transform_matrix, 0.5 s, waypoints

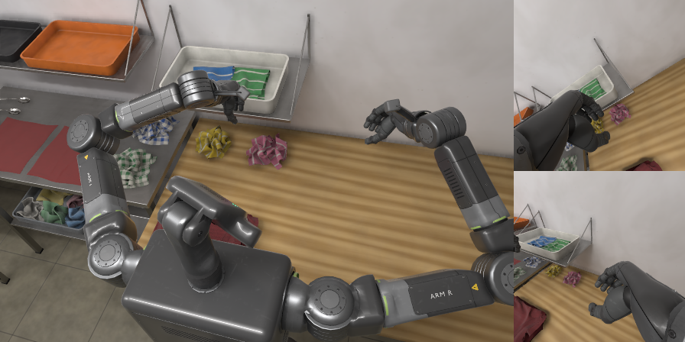R 467 -241 497, -1 58 -82, 99 10 7, 32, tips 15 23 124, 21 70 125, 4 70 125, -13 70 122, -28 73 109. L 485 110 485, 9 -9 -99, -100 -2 -9, 30, tips 15 -24 125, 21 -69 125, 4 -69 125, -13 -70 122, -27 -72 110. Base. Camera -298 -257 1293, 58 25 -78, 27 -96 -10
right matrix: -0.122 0.992 -0.006 0.467 0.810 0.104 0.577 -0.241 0.573 0.065 -0.817 0.497; gripper: 0.032; thumb: 0.015 0.023 0.124; index: 0.021 0.070 0.125; middle: 0.004 0.070 0.125; ring: -0.013 0.070 0.122; little: -0.028 0.073 0.109
left matrix: 0.012 -0.996 0.090 0.485 -0.996 -0.020 -0.087 0.110 0.088 -0.089 -0.992 0.485; gripper: 0.030; thumb: 0.015 -0.024 0.125; index: 0.021 -0.069 0.125; middle: 0.004 -0.069 0.125; ring: -0.013 -0.070 0.122; little: -0.027 -0.072 0.110
base: 0.000 0.000 0.000

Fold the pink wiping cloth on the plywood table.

right matrix: -0.117 0.993 -0.013 0.469 0.811 0.103 0.576 -0.242 0.573 0.057 -0.817 0.372; gripper: 0.031; thumb: 0.015 0.024 0.124
left matrix: 0.012 -0.997 0.081 0.487 -0.996 -0.019 -0.088 0.109 0.089 -0.080 -0.993 0.360; little: -0.027 -0.073 0.109
